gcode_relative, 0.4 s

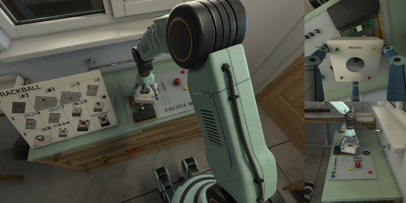R 498 84 80, 0 -1 -100, 80 60 -1, 130, tips 0 -73 148, 64 37 148, -62 36 149. Base. Head -17 57. Camera 46 189 698, 52 -16 -84, -30 -95 0

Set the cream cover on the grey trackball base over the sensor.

G91 G1 X-23.1 Y35.9 Z-2.0 A0.4 B0.2 C19.7 S114.7
